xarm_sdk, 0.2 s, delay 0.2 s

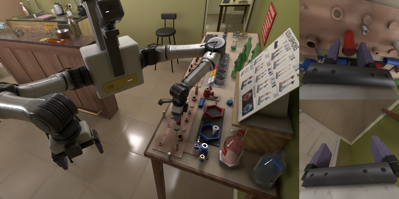R 567 -253 335, 0 0 -100, 0 100 0, 94. L 376 219 67, 0 0 -100, -64 77 0, 42. Base. Camera 910 -150 751, -71 28 -65, 44 89 -10
right.set_servo_cartesian([567.2, -253.4, 335.1, 180.0, 0.0, 179.9])
right.set_gripper_position(850)
left.set_servo_cartesian([376.3, 219.3, 67.1, 179.9, -0.2, -140.4])
left.set_gripper_position(381)
base.move(0.0, 0.0, 0.0)

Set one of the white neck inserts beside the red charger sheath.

left.set_servo_cartesian([376.3, 219.3, 83.8, 180.0, -0.2, -140.4])
base.move(-0.1, -0.1, 0.0)
